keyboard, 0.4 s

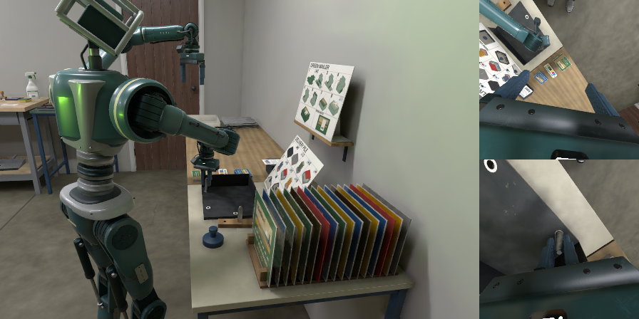R -135 593 1287, -1 100 0, -94 -1 35, 17. L -207 136 1385, 0 100 0, -77 0 64, 110. Base. Camera 651, 1 34 94, 100 -4 0

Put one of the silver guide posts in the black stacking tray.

R> d1 z21
